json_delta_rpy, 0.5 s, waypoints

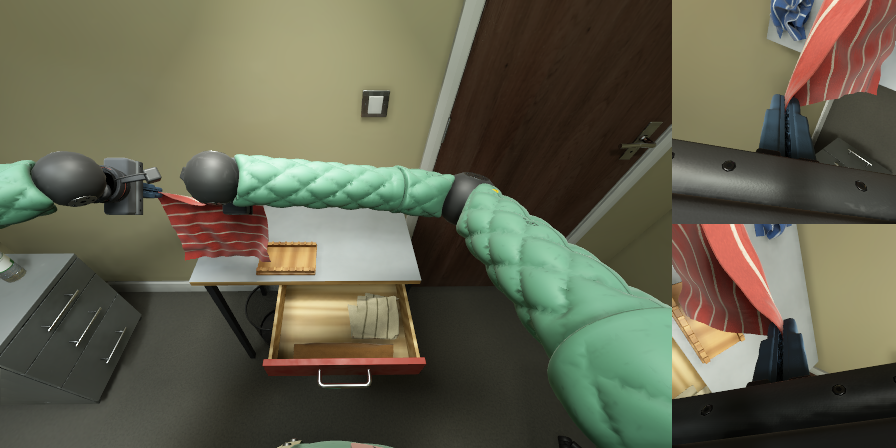R 651 206 1091, 70 0 -72, 72 1 70, 2. L 650 437 1091, 70 -1 -71, -71 0 -70, 2. Base. Head 0 46. Camera 141 9 1516, 69 0 -72, 0 -100 1

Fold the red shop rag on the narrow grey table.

{"right": {"position": {"x": 14.1, "y": -90.4, "z": 17.7}, "rotation": {"roll": 0.1, "pitch": 5.9, "yaw": 0.0}, "grip": 0.01}, "left": {"position": {"x": 15.2, "y": -88.9, "z": 18.3}, "rotation": {"roll": 0.4, "pitch": 6.4, "yaw": 0.2}, "grip": 0.00}, "base": {"forward": 0.0, "left": 0.1, "turn_left": 0.0}}
